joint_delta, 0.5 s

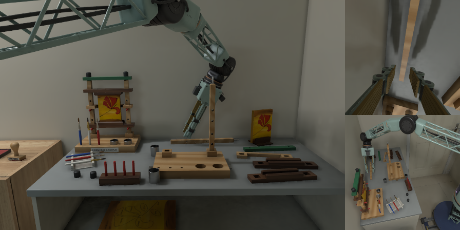R joints -7 71 47 25 74 42, 1014 262 63, -22 38 -90, -71 -69 -12, 43. Torso joints 151. Base. Camera 133 -440 402, 72 65 -23, 67 -74 -2

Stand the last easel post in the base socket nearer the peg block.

R500514506505478488500 B500500500
